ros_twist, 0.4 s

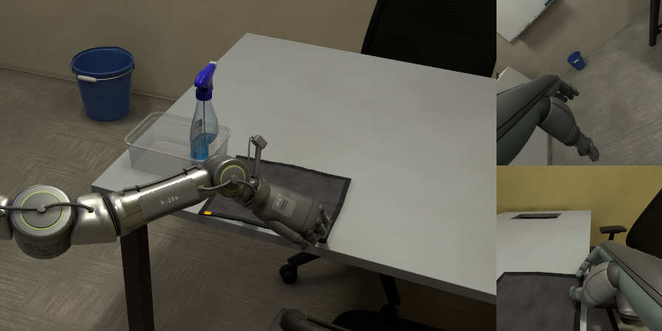R 558 -1053 782, 58 -14 -80, -21 -98 2, 12, tips 18 34 148, 18 77 150, 8 52 89, -12 48 79, -25 46 71. L 729 265 758, 0 0 -100, -100 0 0, 114, tips 18 13 147, 25 -124 148, 5 -124 149, -15 -125 145, -33 -123 122. Camera -574 -1288 1694, 79 26 -56, 33 -94 2

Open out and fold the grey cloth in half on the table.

right_twist: {linear: {x: -0.001, y: -0.005, z: -0.025}, angular: {x: -0.02, y: 0.00, z: 0.01}}
right_gripper: {position: 0.013}
right_thumb: {thumb_x: 0.000, thumb_y: 0.000, thumb_z: 0.000}
right_index: {index_x: 0.000, index_y: 0.000, index_z: 0.000}
right_middle: {middle_x: 0.000, middle_y: 0.000, middle_z: 0.000}
right_ring: {ring_x: 0.000, ring_y: 0.000, ring_z: 0.000}
right_little: {little_x: 0.000, little_y: 0.000, little_z: 0.000}
left_twist: {linear: {x: 0.000, y: 0.000, z: 0.000}, angular: {x: 0.00, y: 0.00, z: 0.00}}
left_gripper: {position: 0.114}
left_thumb: {thumb_x: 0.000, thumb_y: 0.000, thumb_z: 0.000}
left_index: {index_x: 0.000, index_y: 0.000, index_z: 0.000}
left_middle: {middle_x: 0.000, middle_y: 0.000, middle_z: 0.000}
left_ring: {ring_x: 0.000, ring_y: 0.000, ring_z: 0.000}
left_little: {little_x: 0.000, little_y: 0.000, little_z: 0.000}
